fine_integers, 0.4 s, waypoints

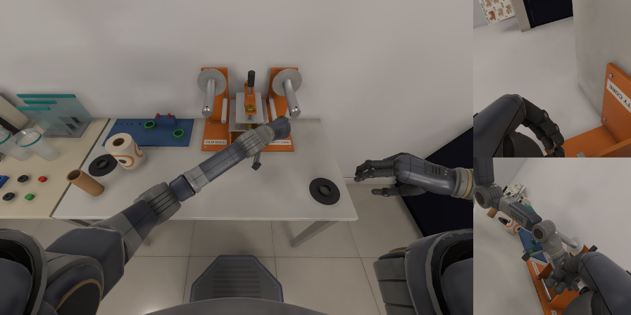R 314 -339 262, 24 41 -88, 44 76 47, 49, tips 15 15 125, 24 79 126, 6 79 125, -10 40 66, -21 39 59. L 622 -155 166, 90 -1 -43, 1 100 0, 5, tips 15 -38 123, 23 -56 124, 6 -60 126, -9 -42 58, -22 -42 52. Base. Head 0 54. Camera 106 -2 669, 58 0 -81, 0 -100 0
31394,-33882,26211,7570,28319,7079,4870,1478,1501,12463,2361,7855,12557,629,7886,12516,-989,3988,6584,-2100,3917,5944,62196,-15537,16642,64,20106,-60,472,1546,-3795,12307,2291,-5560,12440,578,-5974,12576,-928,-4150,5792,-2167,-4164,5215,0,0,0,-1,9487

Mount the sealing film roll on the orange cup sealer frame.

31316,-33815,26262,7628,28299,7074,4956,1480,1443,12468,2410,7809,12557,625,7924,12587,-998,3993,6601,-2072,3917,5942,57543,-15631,16796,53,20181,-120,2709,1544,-2645,12400,2342,-6745,12539,579,-6826,12557,-1025,-4048,6192,-2075,-3907,5615,38,91,-2,-5,9487
